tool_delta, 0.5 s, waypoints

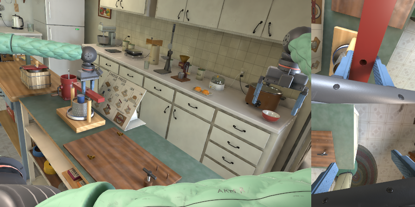R 435 234 639, 0 100 0, 88 0 -48, 110. L -317 481 1117, 0 100 -1, -68 0 -73, 40. Base. Camera 749, 6 41 91, 99 -15 0

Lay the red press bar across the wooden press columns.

R500500500500500500500 L378469478500500503490 B500500500
